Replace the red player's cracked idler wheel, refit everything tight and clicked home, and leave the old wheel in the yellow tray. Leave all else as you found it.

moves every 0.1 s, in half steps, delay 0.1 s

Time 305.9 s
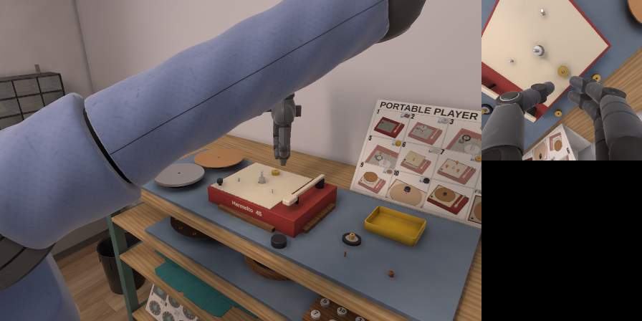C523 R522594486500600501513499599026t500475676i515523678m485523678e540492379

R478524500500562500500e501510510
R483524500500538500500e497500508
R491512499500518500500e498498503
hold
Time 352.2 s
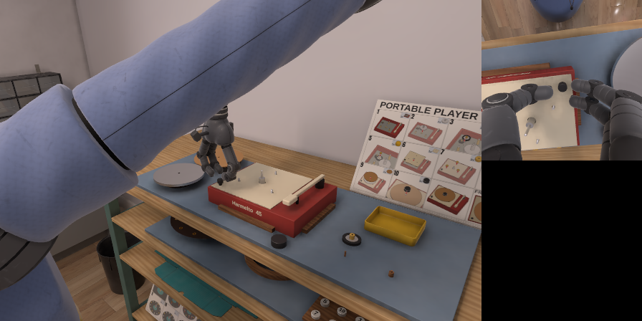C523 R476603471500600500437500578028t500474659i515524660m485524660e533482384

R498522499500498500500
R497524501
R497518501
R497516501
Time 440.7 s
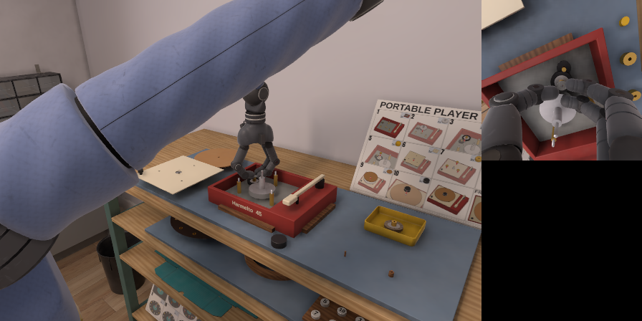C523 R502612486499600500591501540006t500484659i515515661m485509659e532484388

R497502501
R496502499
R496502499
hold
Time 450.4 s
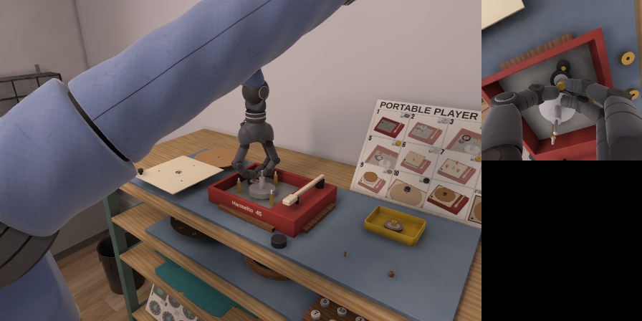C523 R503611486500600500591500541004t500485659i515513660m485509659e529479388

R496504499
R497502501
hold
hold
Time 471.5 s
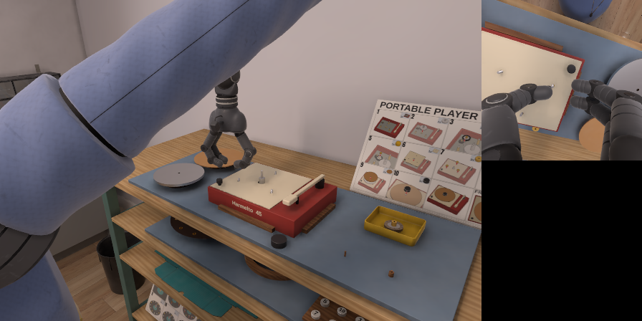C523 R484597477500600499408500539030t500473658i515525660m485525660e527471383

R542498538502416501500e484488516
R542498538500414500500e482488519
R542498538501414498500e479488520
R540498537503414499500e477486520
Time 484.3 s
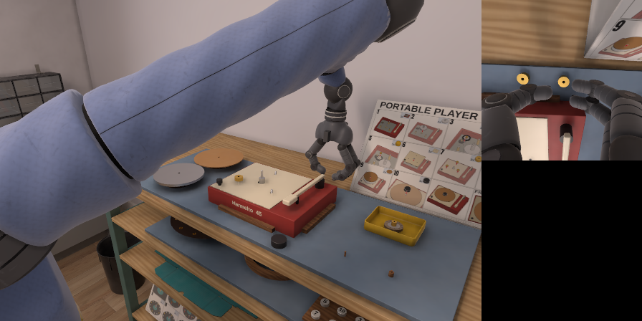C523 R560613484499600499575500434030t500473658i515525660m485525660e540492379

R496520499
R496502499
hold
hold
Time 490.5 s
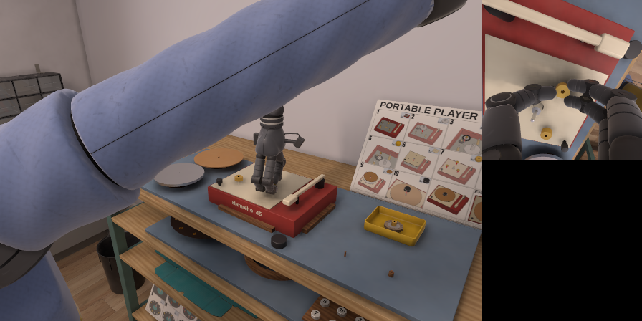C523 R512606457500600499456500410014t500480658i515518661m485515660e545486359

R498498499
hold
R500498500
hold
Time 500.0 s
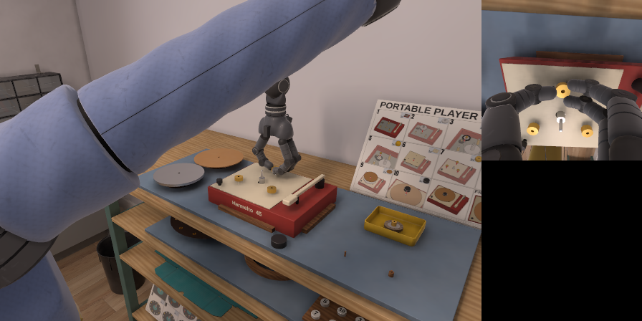C523 R517607486500600500575500434013t500480658i515518660m485514660e536486383

R496498499
R496498499t500504499i500493496
R497498498
R498498499
hold
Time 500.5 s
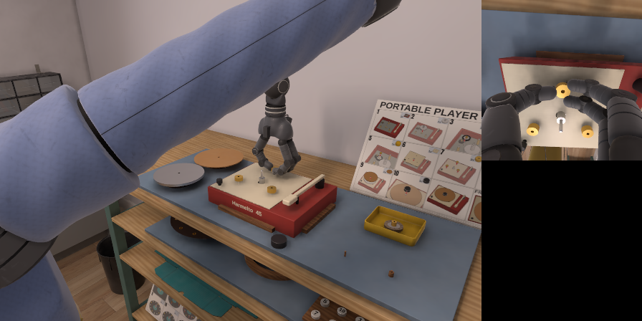C523 R517607486500600500575500434013t500480658i515518660m485514660e536486383

R499500502
R497502501
R496502499
R496500499m500499500
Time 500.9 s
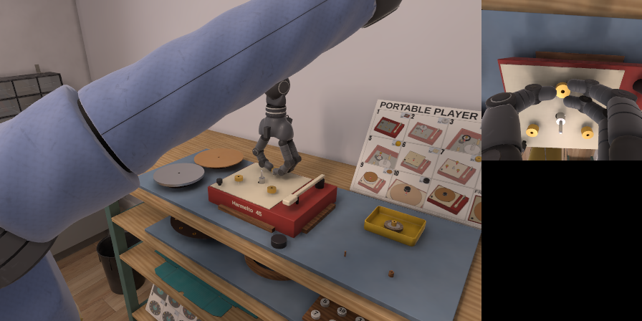C523 R518608486500600500575500434013t500480658i515518660m485514660e536487383

hold
hold
Rt500503499
Rt500502500i500496498m500499500
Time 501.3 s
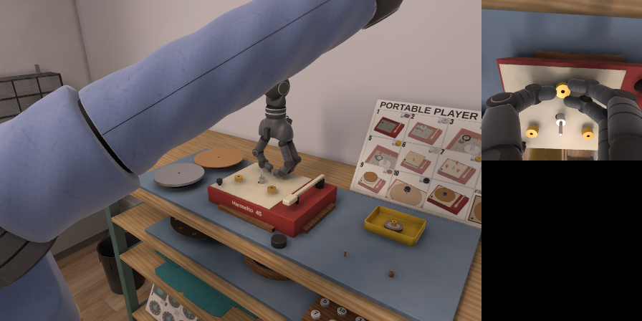C523 R517608486500600500575500434014t500480658i515518660m485514660e536487383

Rt500501500i500498499m500499500
Rt500499500i500501500m500501500
Rt500498499i500502500m500502500
Rt500496500i500503500m500504500
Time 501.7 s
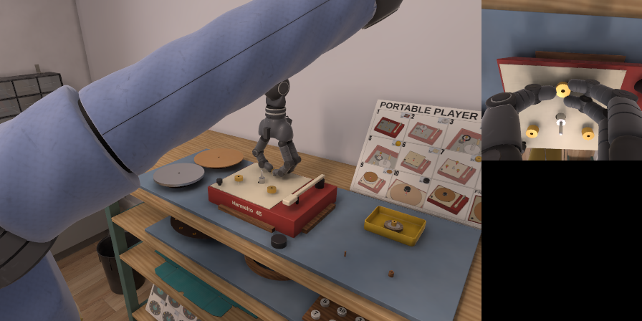C523 R517608486500600500575500434015t500479659i515519661m485515660e536487383

Rt500496500i500504500m500505500
Rt500495500i500507500m500509500
R498498499t500497500i500504500
hold
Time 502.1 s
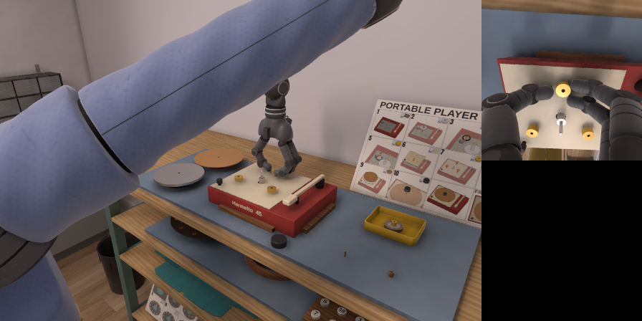C523 R517608486500600500575500434026t500475659i515525661m485521660e536487383

hold
hold
R497492501
R497486501i500499500
R496478499
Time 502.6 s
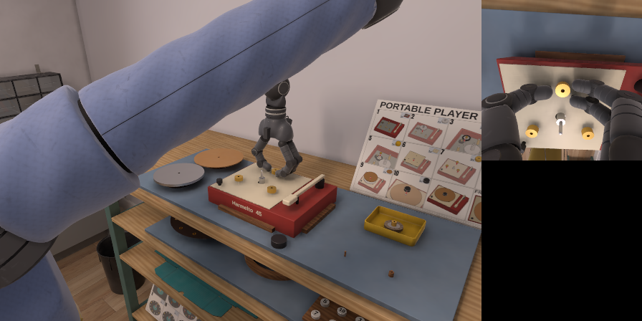C523 R517608486500600500575500434029t500473659i515526661m485525660e536487383

R497472498
R498460499
R497450501
R497446501
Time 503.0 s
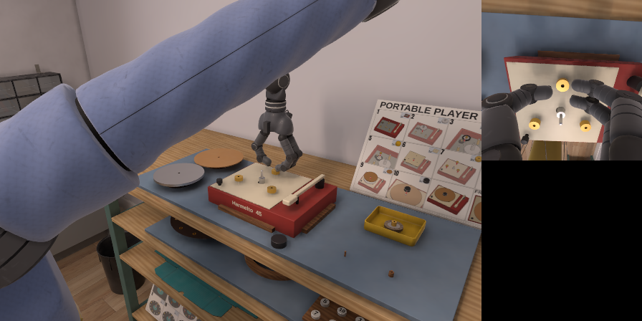C523 R517602486500600500575500434029t500473659i515525661m485525660e535484382

R496450499e489476495
R497468501e492484497
hold
hold
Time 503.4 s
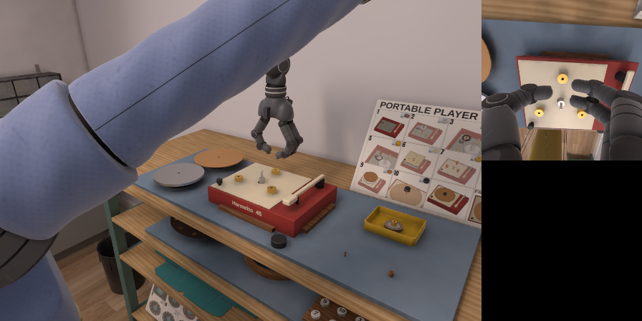C523 R517593486500600500575500434029t500473659i515525661m485525660e533479380

hold
hold
Rt500493508i500508507m500508507
Rt500473518i500528517m500528517
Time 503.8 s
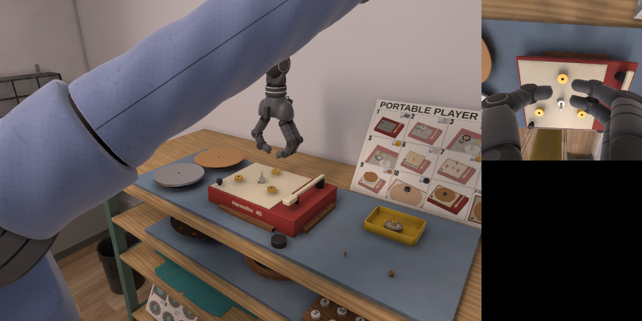C523 R517593486500600500575500434029t500473659i515525661m485525660e533479380

Rt500452520i500551519m500551519
Rt500449511i500556510m500556510
Rt500463501
Rt500478496i500519497m500520497
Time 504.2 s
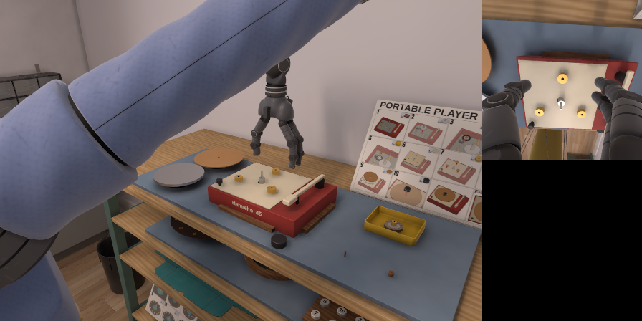C523 R517593486500600500575500434133t500423680i515579681m485579680e533479380

hold
Rt500495499
R496496499500498500500t500504500i500496500m500496500
R497496501500496500500t500513500i500488500m500488500
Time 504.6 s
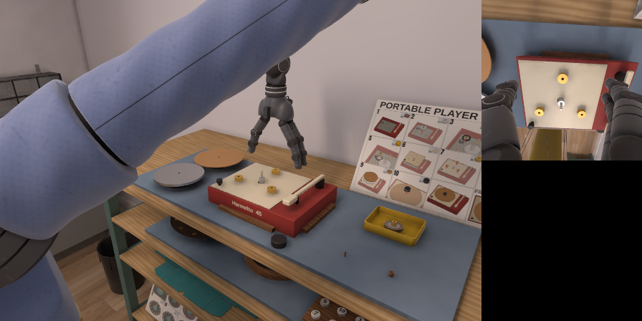C523 R517593486500600500575500434152t500408677i515590678m485591678e533479380

R498498499500494500500m500488500
R498498499500490500500t500510499i500490499m500489499
R496498499501488498500t500507500i500490500m500489500
R496498499501486498500t500506500i500489500m500488500
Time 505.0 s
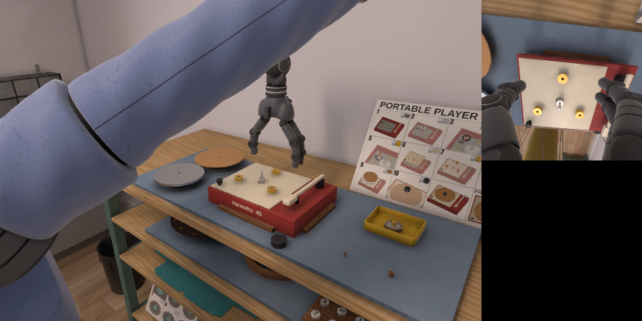C523 R517593486500600500579500439131t500423677i515576678m485576678e533478380

R496498499500486500500t500506500i500488500m500488500
R497498501500484500500t500506500i500489500m500488500
R497498501500480500500t500507500i500489500m500488500
R498500499500478500500t500507500i500488500m500488500
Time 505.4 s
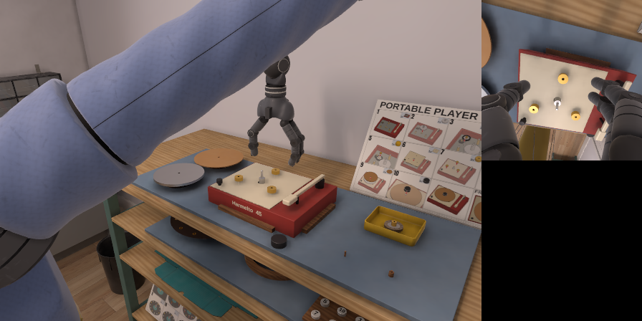C523 R517593486500600500586500449109t500430677i515562678m485562678e533478380

R497502501500478500500t500508500i500489500m500488500
R496502499500478500500t500509500i500488500m500488500
R496504499500478500500t500509500i500488500m500488500
R497508498500478500500t500510500i500488500m500488500
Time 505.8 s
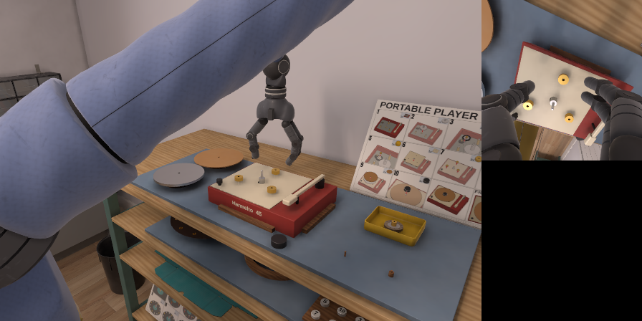C523 R517594486500600500593500464086t500440677i515549678m485547678e532477381

R498510499501480498500t500509500i500488500m500488500
R497512501501484498500t500510500i500488500m500488500
R497512501500490500500t500512500i500488500m500488500
R497512501500494500500t500512500i500487500m500488500
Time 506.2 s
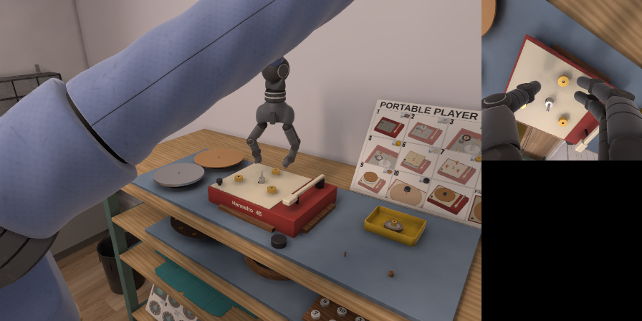C523 R517597486500600500597500477061t500451677i515535678m485534678e532477381

R498510499500496500500t500512500i500494500m500495500
R497508498t500512500i500494500m500495500
R496506499t500513500
Rt500501500
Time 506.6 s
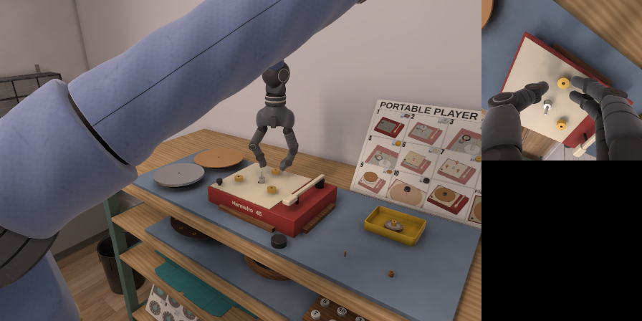C523 R517600486500600500598500479037t500466677i515525678m485525678e532479382

Rt500503499i500496499m500496499
Rt500502500i500499500m500499500
Rt500506499i500498499m500498499
R498498499500498500500t500508499i500496499m500497499
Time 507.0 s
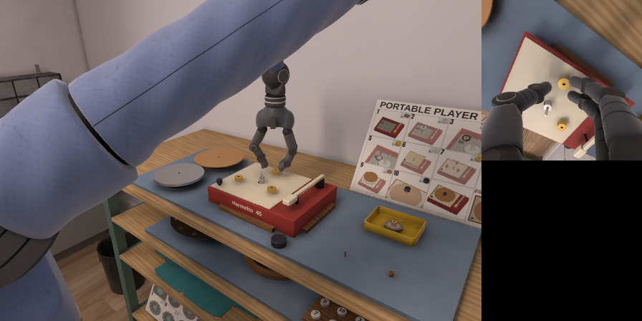C523 R517600486500600500598500479029t500471677i515522678m485522678e533479382

R498508499500490500500t500501500i500501500m500501500e499502504
R500516500500484500500t500502500i500499500m500499500
R499516502500488500500t500500501i500503501m500503501
R498514499
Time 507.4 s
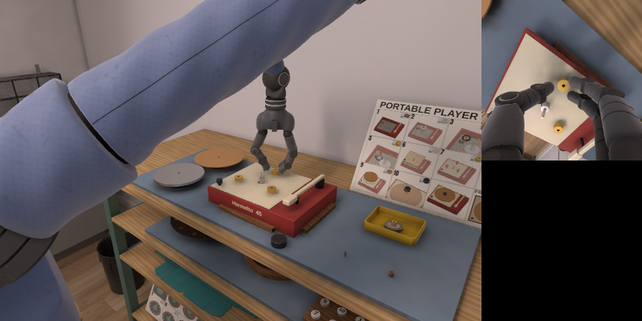C523 R517602486500600500599500487024t500475676i515521678m485521677e532479383

hold
Ri500501500
R497496501
hold
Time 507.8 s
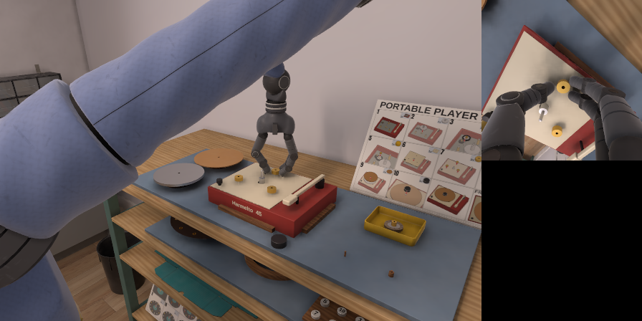C523 R517604486500600500599500487026t500475677i515523678m485523678e533480383

Rt500505500i500495500m500496500
Rt500506500m500495500
R497498501500502500500i500495500m500495500
R497498501500504500500t500501500i500499500m500499500
R498500499501508498500t500503498i500497499m500498499
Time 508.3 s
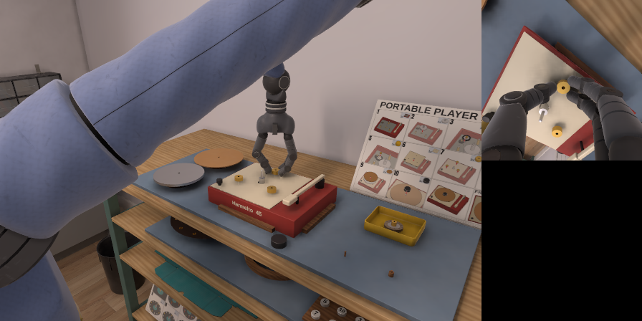C523 R517604486500600500599500487017t500480677i515520678m485519678e533480383

R498500499501518498500t500504498i500496499m500498499
R497498501500532500500t500506498i500495499m500497499
R497498501500560500500m500497499
R497498501500586500500
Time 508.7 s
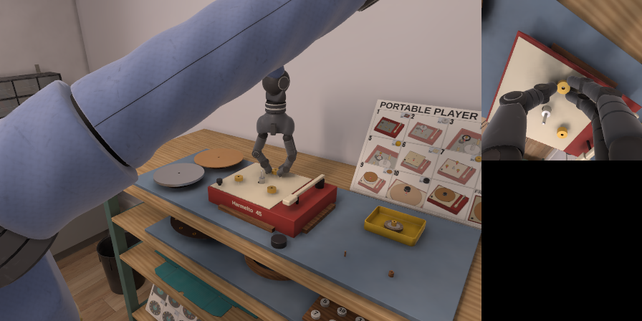C523 R517604486500600500596500473015t500481676i515518678m485518677e534482383

R500498500498598499500t500506498i500495498m500497499e513528502
R499498502497600501500t500508497i500495498
R498498499500600500500t500509497i500494498m500497499
R500498500500602500500
